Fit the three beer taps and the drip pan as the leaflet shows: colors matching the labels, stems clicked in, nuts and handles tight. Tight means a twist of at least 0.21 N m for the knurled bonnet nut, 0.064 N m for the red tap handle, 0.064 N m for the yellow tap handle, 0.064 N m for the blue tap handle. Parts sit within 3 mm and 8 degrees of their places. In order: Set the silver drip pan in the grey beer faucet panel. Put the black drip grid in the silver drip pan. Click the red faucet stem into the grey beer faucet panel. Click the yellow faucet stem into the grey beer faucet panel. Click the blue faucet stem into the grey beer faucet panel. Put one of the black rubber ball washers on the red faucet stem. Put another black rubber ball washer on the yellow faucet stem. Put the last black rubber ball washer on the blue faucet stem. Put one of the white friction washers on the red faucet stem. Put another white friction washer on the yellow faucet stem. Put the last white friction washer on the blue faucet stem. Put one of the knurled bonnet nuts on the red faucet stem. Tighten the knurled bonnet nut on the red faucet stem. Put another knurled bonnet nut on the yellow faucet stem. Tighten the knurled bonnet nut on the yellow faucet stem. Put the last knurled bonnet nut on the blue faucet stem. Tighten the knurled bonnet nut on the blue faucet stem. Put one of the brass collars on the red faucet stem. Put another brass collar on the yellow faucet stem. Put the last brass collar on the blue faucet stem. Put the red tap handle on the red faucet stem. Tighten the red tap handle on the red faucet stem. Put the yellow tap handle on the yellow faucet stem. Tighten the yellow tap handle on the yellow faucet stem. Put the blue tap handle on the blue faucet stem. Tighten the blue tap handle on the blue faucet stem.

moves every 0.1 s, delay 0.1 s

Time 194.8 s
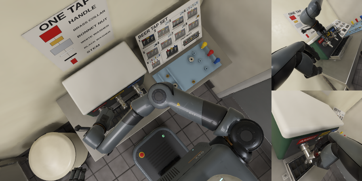C579 R464782270500600500541500591022t513525623i525564624m506564625r486543556e526695283 L435783199505585553494553415022t517473623i525434624m506434625r486434621e499724114

Rt500499500i500502500m500501500
Rt501499500i500502500m500502500
Rt501498500i500502500m500503500
Rt503497500i501506500m500506500r500499504
Rt504499500r500499505
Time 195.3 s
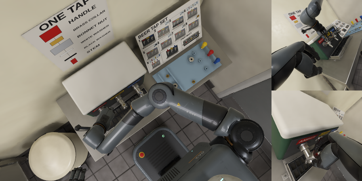C579 R464782270500600500542500591028t512522623i525567625m506566625r486543556e526695283 L435783198505585553494553415022t517473623i525434624m506434625r486434621e498724114

R500500500t503501500i500503500r500499505
Rt502502500r500499505
R500495500r500499505
R500486500r500499504
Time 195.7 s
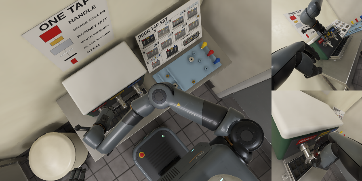C579 R464782270500600500542500591033t516522623i526571625m506571625r487541562e526695283 L435783198505585553494553415022t517473623i525434624m506434625r486434621e498724114

R501478501t501498500i500502500m500502499
R503472502e502482511
R511475509500497500500e507479519
R525485519500493500500
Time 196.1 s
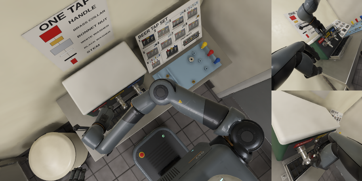C579 R464773270500600500542500591035t517521623i526572625m506572624r487540566e527690287 L435783198505585553494553415022t517473623i525434624m506434625r486434621e498724114

R537493527500490499500
R542496531500488499500
R544497533500488500500e536481536
R544497532500489500500e540479533
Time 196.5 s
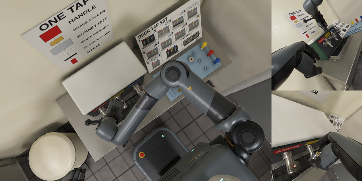C579 R478769280500600500528500596036t517520623i526573625m506573624r487540566e538682302 L435783198505585553494553416022t517473623i525434624m506434625r486434621e498724114

R543497531500489499500e543481529
R543499531500488499500e546484525
R544501531500489500500e547485520
R544503532500489500500e550484517
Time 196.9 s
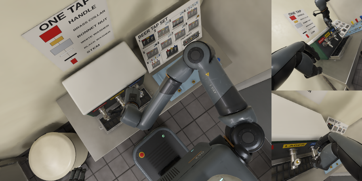C579 R498768294500600500511500599036t517520623i526573625m506573624r487540566e557674315 L435783198505585553494553416022t517473623i525434624m506434625r486434621e498724114

R543506532500489499500e555495514
R542508532500490499500e561503511
R542510532500490500500e564506505
R542512532500490500500e564506499
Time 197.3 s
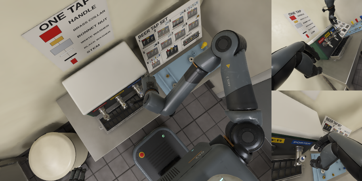C579 R517770307500600500495500600036t517520623i526573625m506573624r487540566e582671321 L435783198505585553494553416022t517473623i525434624m506434625r486434621e498724114

R542514532500490500500e563506493
R542515532501491500500e557502489
R541516532501491500500e552503485
R540517532500491500500
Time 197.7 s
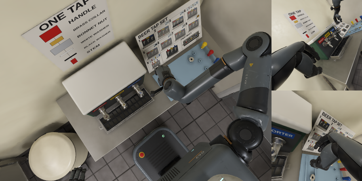C579 R535776321500600500480500598036t517520623i526573625m506573624r487540566e608673318 L436783198505585553494553415022t517473623i525434624m506434625r486434621e498724114

R539519532500491501500
R539520532500491501500
R539521532500491500500
R538521532500491500500
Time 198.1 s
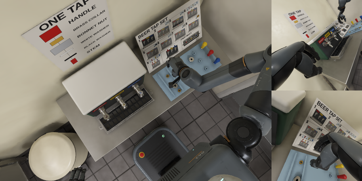C579 R552784334500600500466500594036t517520623i526573625m506573624r487540566e624672311 L435783198505585553494553415022t517473623i525434624m506434625r486434621e498724114

R538520531500492501500
R538520531500492501500
R536519529500492500500
R530517524500493500500
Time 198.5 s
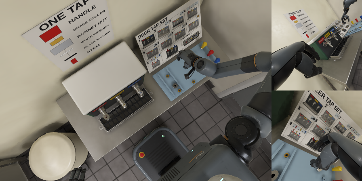C579 R569793348500600500454500589036t517520623i526573625m506573624r487540566e630674308 L435783198505585553494553415022t517473623i525434624m506434625r486434621e498724114

R525514520500494501500
R520512516500495500500
R515510510
R506509505500498500500
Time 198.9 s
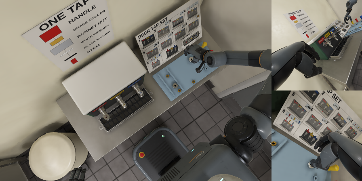C579 R581800357500600500445500584036t517520623i526573625m506573624r487540566e634680305 L435783198505585553494553415022t517473623i525434624m506434625r486434621e498724114

R502509503e512522489
R504508504500498500500e517528483
R506507505e517528481
R508506507
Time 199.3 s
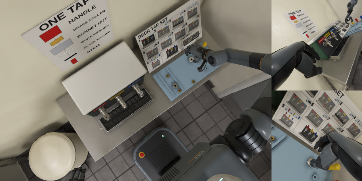C579 R583804359500600500443500582036t517520623i526573625m506573624r487540566e639689301 L435783198505585553494553415022t517473623i525434624m506434625r486434621e498724114

R508507506500499500500
R506508505
R504513503
R502515502
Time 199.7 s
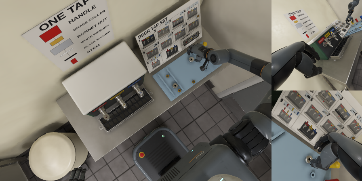C579 R587807361500600499442501581036t517520623i526573625m506573624r487540566e643700293 L436783198505585553494553415022t517473623i525434624m506434625r486434621e498724114

R500510501
hold
hold
hold
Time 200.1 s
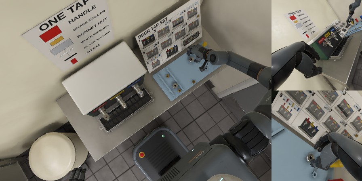C579 R587811362500600500442500581036t517520623i526573625m506573624r487540566e643706291 L435783198505585553494553415022t517473623i525434624m506434625r486434621e498724114

hold
R500508500
R501517500
R501519500
R501516500
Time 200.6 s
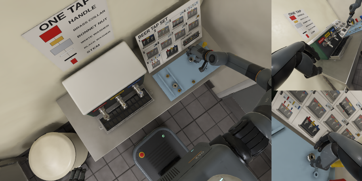C579 R587815362500600500442500581036t517520623i526573625m506573624r487540566e642710290 L435783198505585553494553415022t517473623i525434624m506434625r486434621e498724114

R500513500
R500512500
R499507500
hold
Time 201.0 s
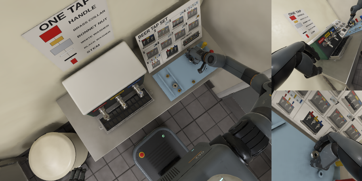C579 R587821362500600500442500581036t517520623i526573625m506573624r487540566e640717287 L435783198505585553494553415022t517473623i525434624m506434625r486434621e498724114

hold
Rt500503500i500498500m500498500
Rt500505500i500495500m500496500
Rt500505500m500496500
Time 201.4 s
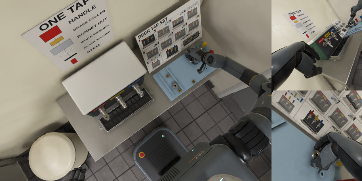C579 R587822362500600500442500581034t517521623i526572625m506572624r487540566e639718287 L435783198505585553494553415022t517473623i525434624m506434625r486434621e498724114

Rt500504500i500495500m500496500
Rt500504500i500495500m500496500
Rt500504500i500495500m500496500
Rt500499500i500501500m500496500
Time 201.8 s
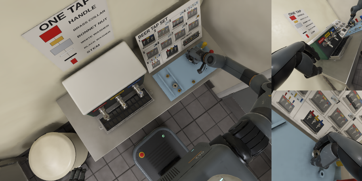C579 R587822362500600500442500581025t517525624i525566625m506567624r487540566e639718287 L435783198505585553494553415022t517473623i525434624m506434625r486434621e498724114

Rt500502500i500498500m500499500
Rt501508498i500496499m500498499r500500499
Rt501511498i500494499m500498499r500500497
Rm500497499
Rt501510498i500494499m500496499r500500497
Rr500500497
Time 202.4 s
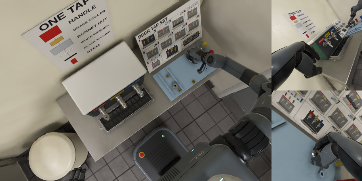C579 R587822362500600500442500581023t517526624i525566625m506566624r487540564e639718287 L435783198505585553494553415022t517473623i525434624m506434625r486434621e498724114

hold
Rr500500497
Rt501511497
Ri500494498m500496498r500501497
R501500500
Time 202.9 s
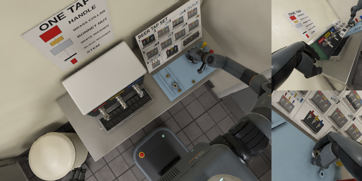C579 R587822362500600500442500581023t517526624i525566625m506566624r487540560e639718287 L435783198505585553494553415022t517473623i525434624m506434625r486434621e498724114

R501501500i499493498m500495498r500501498
hold
hold
R501496500t501511498r500501499
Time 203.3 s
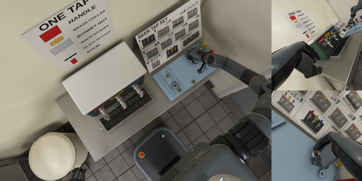C579 R588822362500600500442500581023t517526623i525566625m506566624r487542557e639718287 L435783198505585553494553415022t517473623i525434624m506434625r486434621e498724114

R501490500
R500484501
R498480500
R495480497
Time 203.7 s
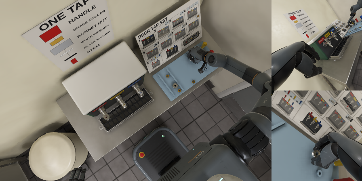C579 R588818362500600500442500581023t517526624i525566625m506566624r486543556e641713288 L435783198505585553494553415022t517473623i525434624m506434625r486434621e498724114

R492482493t501512497
R490483491t501514497i499492498
R488482491
R487485491500499500500e485464523
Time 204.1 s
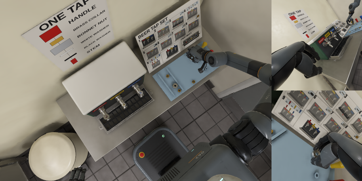C579 R585810359500600500442500581023t517526624i525566625m506566624r486543556e641700295 L436783198504585553494553415022t517473623i525434624m506434625r486434621e498724114

R489489491m500494498e484470519
R492492490499500500500e486476514
R494492491e492483508 L501500500
R493493490e495488505
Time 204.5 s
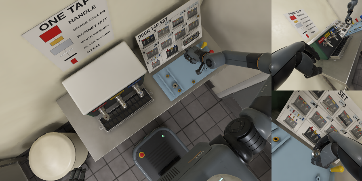C579 R580804356500600500442500581023t516527624i525566625m506566624r486543556e635686304 L435783198504585553494553415022t517473623i525434624m506434625r486434621e498724114

R491493490e496491504
R489491492e497490503
R483489486
R473481477
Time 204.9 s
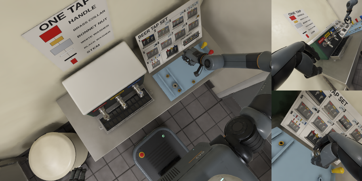C579 R576801352500600500442500581023t516527624i525566625m506566624r486543556e633681306 L436783198504585553494553415022t517473623i525434624m506434625r486434621e499724114

R466474471
R464472468
R463473467
R463474467
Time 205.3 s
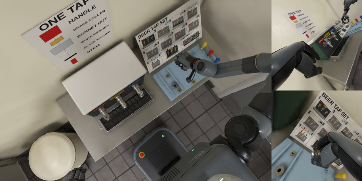C579 R562791340500600500442500581023t516527624i525566625m506566624r486543556e632674307 L436783199505585553494553415022t517473623i525434624m506434625r486434621e498724114

R463476468
R462477468e485499509 L500500500
R460478467e478500513
R458480467
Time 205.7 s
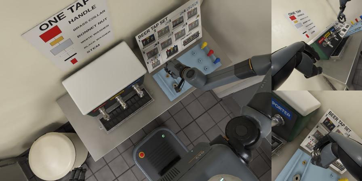C579 R546780327500600500442500581023t516527624i525566625m506566624r486543556e628672309 L436783198504585553494553415022t517473623i525434624m506434625r486434621e498724114

R458482466
R458484467
R457485467t503513497
R457488466e452511515
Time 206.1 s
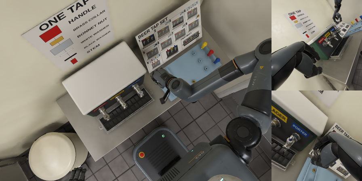C579 R528772312500600500442500581023t516527624i525566625m506566624r486543556e615676316 L436783198504585553494553415022t517473623i525434624m506434625r486434621e498724114

R456489466e446510512
R455490467e446511507
R456491467e446512502
R458491468e448510498
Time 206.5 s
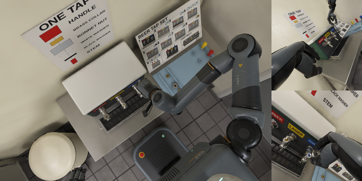C579 R508768298500600500442500581023t518526624i525566625m506565624r486543556e593681321 L436783198504585553494553415022t517473623i525434624m506434625r486434621e499724114

R462495472e453512494
R468501480e463511493
R475507488e473510493
R482511495t500514497m500495499e481508494
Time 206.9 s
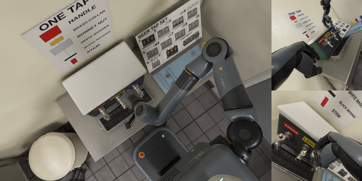C579 R492766286501600500442500581023t518526624i525566625m506565624r486543556e573686320 L435783198505585553494553415022t517473623i525434624m506434625r486434621e499724114

R488510499
R495505500
hold
hold
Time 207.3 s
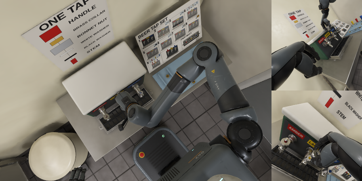C579 R486770285500600500442500581023t516527624i525566625m506566625r486543556e567688318 L435783198505585553494553415022t517473623i525434624m506434625r486434621e499724114

hold
R501502499
R501505499500501500500
R500508499
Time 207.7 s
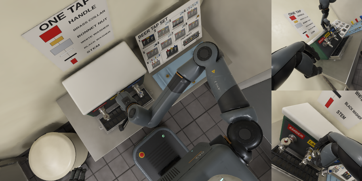C579 R486770285500600500442500581023t516527624i525566625m506566625r486543556e567689318 L436783198505585553494553415022t517473623i525434624m506434625r486434621e498724114

R500510500
R500511500t503513497m500494498
R500512500
R500511500500502500500
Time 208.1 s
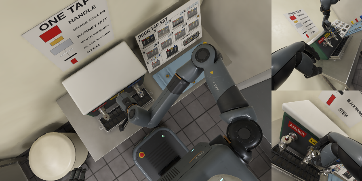C579 R486774285500600500442500582023t516527624i525566625m506566625r486543556e567691317 L436783198505585553494553415022t517473623i525434624m506434625r486434621e498724114

R500508500500505501500
R500506500500508501500
R500505500500510500500e492507495
R500505500500509500500e492504496
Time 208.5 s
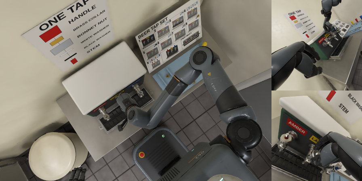C579 R486778285499600500448500585023t518526624i525566625m506565625r486543556e565695316 L436783198505585553494553415022t517473623i525434624m506434625r486434621e498724114

R500504499500507500500t501514496e494506496
R501504499e498505498
R501504500
hold
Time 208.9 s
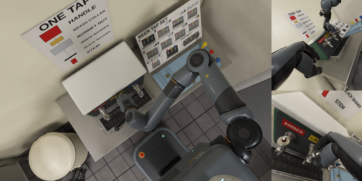C579 R486779285499600500457499590022t517527624i525566625m506566624r486543556e563697314 L436783198504585553494553416022t517473623i525434624m506434625r486434621e498724114

R501504500
hold
R501502501
R501501501
hold
R501502501
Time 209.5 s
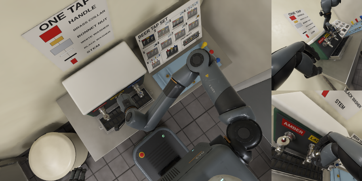C579 R486779285499600500457500590022t517527624i525566625m506565624r486543556e563697315 L436783198505585553494553415022t517473623i525434624m506434625r486434621e499724114

R501503501
R501504501
R501504501
hold
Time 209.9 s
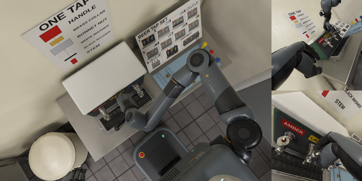C579 R486779285499600500457499590022t517527624i525566625m506565624r486543556e563697315 L436783198504585553494553416022t517473623i525434624m506434625r486434621e499724114

hold
R501502501500492499500
R501501501500485499500
R500501501500484499500
R500501500500487500500e506491504
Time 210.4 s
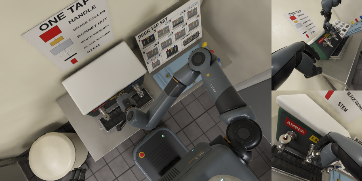C579 R486779285500600500447500585022t517526624i525565625m506565624r486543556e565695316 L436783198505585553494553416022t517473623i525434624m506434625r486434621e498724114

R501501499500497500500
R502500499499508500500
R501500500499515500500
R501500501500517500500
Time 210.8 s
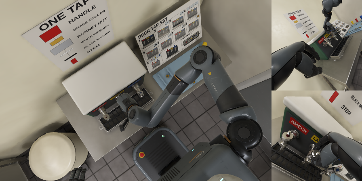C579 R486779285500600500444500583022t517527623i525566625m506566625r486543556e566694316 L436783198505585553494553415022t517473623i525434624m506434625r486434621e498724114

R500500501500517500500e489508494
R499500501500514500500
R499501500500503500500
R500503499500492500500
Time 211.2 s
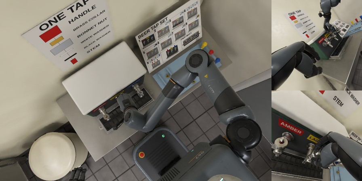C579 R486779285500600500465500594022t517527623i525566625m506566625r486543556e562698314 L436783198505585553494553415022t517473623i525434624m506434625r486434621e499724114

R501502499501491500500
hold
hold
hold
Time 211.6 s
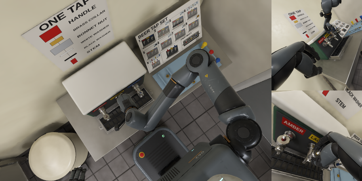C579 R486780285500600500457500590022t517527623i525566625m506566625r486543556e563697314 L436783198505585553494553415022t517473623i525434624m506434625r486434621e498724114

R500501500t501515496i499491497m500493497
R500503501500501500500t501519495i499489497m500491496
R501503500500506500500
R501503500499512500500
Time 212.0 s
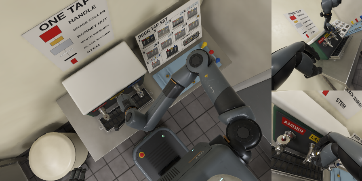C579 R486780285500600500458500591022t517527623i525565625m506565624r486543556e563698314 L436783198505585553494553415022t517473623i525434624m506434625r486434621e498724114

R500501500499518500500e490510492
R500501500500525500500
R500501500500535500500
R500501500500542500500t502515496i499492498m500493498e482524479
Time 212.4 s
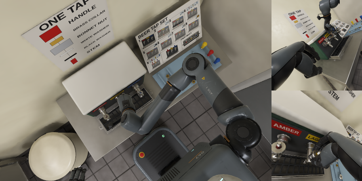C579 R486781285500600500483500599022t516527624i525565625m506565624r486543556e559703311 L436783198504585553494553415022t517473623i525434624m506434625r486434621e499724114

R501501500500539499500t501505499i500497499m500498499
R501500500500530499500t500499500i500501500m500501500
R501500500500517500500t500499500i500501500m500501500
Rt500498500i500502500m500502500
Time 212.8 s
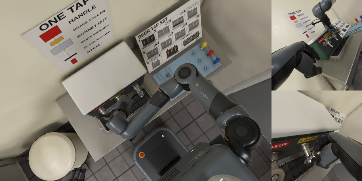C579 R486781285500600500537500593024t516526624i525566625m506567624r486543556e553712303 L435783198505585553494553415022t517473623i525434624m506434625r486434621e498724114

R501499500500501500500t500498500i500502500m500502500
Rt500495500i501506500m500505500r500499502
Rt501496500m500504500r500499505
Rt501498500i500503500r500498506
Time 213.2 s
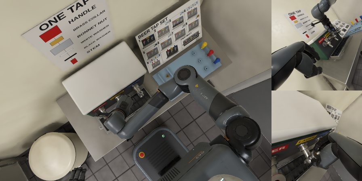C579 R486781285500600500542500591030t516523624i526570625m506570624r486542557e553712302 L436783198504585553494553415022t517473623i525434624m506434625r486434621e498724114

Rt501500500r500498506
R500500500r500499505
R500500500500494500500t500502500i500498500m500499500r500500504
R501501501500483500500e505489510
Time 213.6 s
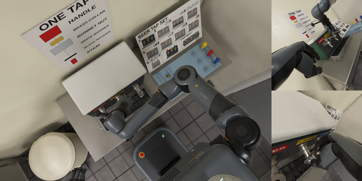C579 R486781285500600500542500591035t517521624i526573625m506572624r487540564e553712302 L436783198505585553494553415022t517473623i525434624m506434625r486434621e498724114

R501501501500468500500
R500500501500455500500e517473523
R500499501500447500500
R500499500500445500500e527467524
